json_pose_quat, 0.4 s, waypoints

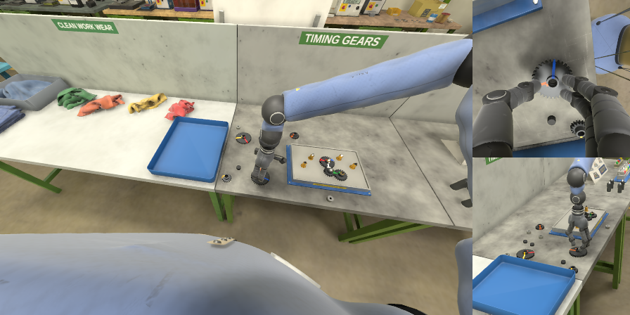R 536 48 41, 1 0 -100, -99 14 -1, 37, tips 0 -30 176, 15 29 178, -15 29 178. Base. Camera 125 23 707, 55 21 -81, 35 -93 0
{"arm": {"position": [0.536, 0.048, 0.041], "rotation": [0.001, -0.656, 0.755, -0.003], "gripper": 0.037, "thumb": [0.000, -0.030, 0.176], "index": [0.015, 0.029, 0.178], "middle": [-0.015, 0.029, 0.178]}, "base": [0.000, 0.000, 0.000]}

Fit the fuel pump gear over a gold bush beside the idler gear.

{"arm": {"position": [0.535, 0.047, 0.031], "thumb": [0.000, -0.031, 0.176]}}
